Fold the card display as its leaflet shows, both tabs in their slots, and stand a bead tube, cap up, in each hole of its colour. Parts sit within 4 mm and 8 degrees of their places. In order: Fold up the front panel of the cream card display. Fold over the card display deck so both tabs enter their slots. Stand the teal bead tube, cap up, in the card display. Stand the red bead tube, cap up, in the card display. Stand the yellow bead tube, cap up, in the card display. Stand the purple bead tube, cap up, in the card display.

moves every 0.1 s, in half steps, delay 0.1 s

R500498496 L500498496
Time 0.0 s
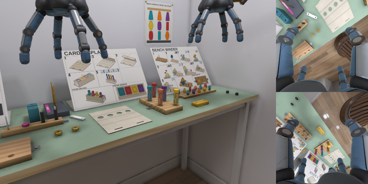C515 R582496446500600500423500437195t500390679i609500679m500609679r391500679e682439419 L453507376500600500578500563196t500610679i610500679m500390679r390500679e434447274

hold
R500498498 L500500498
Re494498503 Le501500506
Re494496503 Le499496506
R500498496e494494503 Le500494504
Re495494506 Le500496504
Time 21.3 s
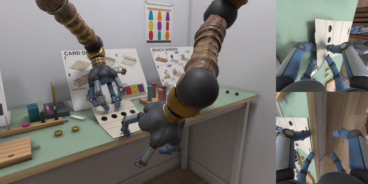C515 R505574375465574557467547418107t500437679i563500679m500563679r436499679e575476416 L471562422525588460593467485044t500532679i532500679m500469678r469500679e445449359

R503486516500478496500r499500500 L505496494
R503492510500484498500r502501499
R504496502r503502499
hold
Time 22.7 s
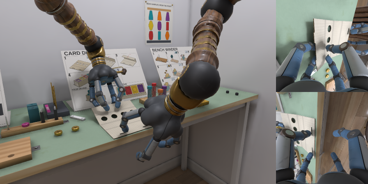C515 R505572378459574553477548415107t500437679i563500679m500563679r436500679e574471422 L471562422525589461593467485044t500532679i532500679m500469678r469500679e443448357

R508504505505480506500 L503502488513500509500
R506504503505482506500 L503502488515500509500
R504508504 L503506492521500512500
R502514500502498504500 L503510494525500514500
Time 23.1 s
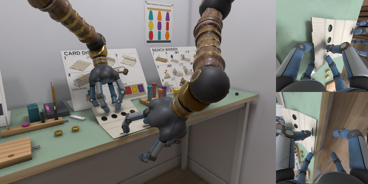C515 R506573379450570550486551415107t500437679i563500679m500563679r436500679e574468425 L471563420518594471595476482044t500532679i532500679m500469678r469500679e435447350

R500522498500502504500 L502512498527500516500e473492469
R502526498 L502514498529500517500e474490474
R502520500498500502500r502502500 L502518498529500517500i499500499m499501500e478500472
Rr503504501 L504522498529500517500e483508470
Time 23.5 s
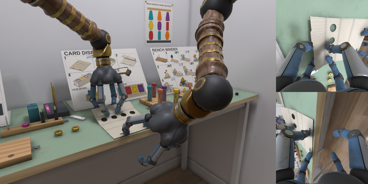C515 R505576378447568551484552416110t500434679i563500679m500563679r434496678e574471422 L471565420506599490597492478045t500532678i533500680m502467679r468501678e429445344

Rt500504500 L504516496530500519500m498502500r500498501e483508466
Rt500505500r504506501 L504506496534500521500e481506464
Rt500506500r505507500 L505504492534500521500t500501501i498501499m497503499r500498501
Rt500507500r505508500 L505504490534500521500
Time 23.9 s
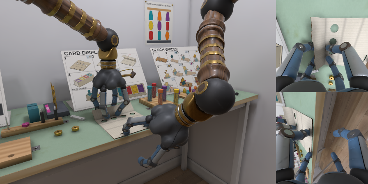C515 R505577378446567552484552416110t500433679i563500679m500563679r434495679e574471422 L472566420493599511597510479045t500531678i533499679m501466680r468501678e425445336

Rr506509500 L507506489536500523500t500502502i497501499m498504498
Rt500508500r506510500 L507506485536500523500
Rr506510500 L510506481536500523500t500504503i498502499r497500502e513558441
Rt500508500r507511500 L512506479532500523500t500506503i498502499e522572430
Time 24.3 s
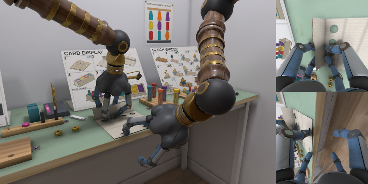C515 R505576379446566552484552416109t500435679i563500679m500563679r434497679e574471422 L473565418479591535595528483041t500528677i532499679m499468679r471498678e424453325

L514506475526500520500t500507504r496502502e530576428
Rt500508500r508511500 L517506471519500516500t500509504m500503499r495503502e530566434
L519506470507500509500t500510504e520540460
R502516502493500493500 L519506470496500502500t500511504r494504502
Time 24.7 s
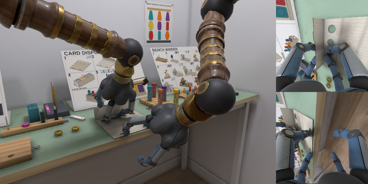C515 R505576379446566552483552416108t500436679i563500679m500563679r435498679e574471422 L475564415470581550591541490039t500526677i532500679m500468679r471497678e429465312

Rt500508500r508511499 L517510471486500495500t500512505m499504498
Rr509511499 L516512475477500488500t500513505r494504503
R502516500r509511499 L514514479471500485500m498505498r493504503e492482523
L512514481469500483500t500513505i496503499e491478531
